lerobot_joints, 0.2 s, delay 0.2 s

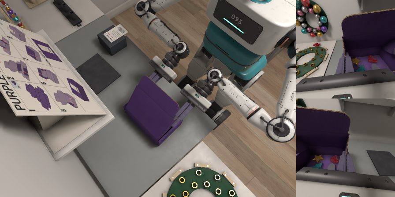R joints 53 35 -82 124 -9 -87 86, 542 -101 914, 92 1 -39, 0 -100 -4, 2. L joints 66 31 -96 124 -3 -97 98, 533 103 916, 92 7 -39, 8 -100 2, 2. Torso joints 334. Base. Camera 786 244 1767, -26 -32 -91, -76 64 0
{"right_j1.pos": 53.4, "right_j2.pos": 34.8, "right_j3.pos": -82.5, "right_j4.pos": 123.9, "right_j5.pos": -9.2, "right_j6.pos": -87.0, "right_j7.pos": 86.1, "right_grip.pos": 2, "left_j1.pos": 66.1, "left_j2.pos": 31.2, "left_j3.pos": -95.8, "left_j4.pos": 123.6, "left_j5.pos": -3.4, "left_j6.pos": -96.5, "left_j7.pos": 98.0, "left_grip.pos": 2, "t1.pos": 333.8, "forward.pos": 0.0, "left.pos": 0.0, "turn_left.pos": 0.0}

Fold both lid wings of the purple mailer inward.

{"right_j1.pos": 49.6, "right_j2.pos": 34.8, "right_j3.pos": -87.1, "right_j4.pos": 121.5, "right_j5.pos": -22.9, "right_j6.pos": -85.3, "right_j7.pos": 90.7, "right_grip.pos": 3, "left_j1.pos": 62.6, "left_j2.pos": 30.6, "left_j3.pos": -101.2, "left_j4.pos": 121.4, "left_j5.pos": -16.0, "left_j6.pos": -96.5, "left_j7.pos": 102.7, "left_grip.pos": 0, "t1.pos": 334.3, "forward.pos": -0.1, "left.pos": 0.0, "turn_left.pos": 0.0}
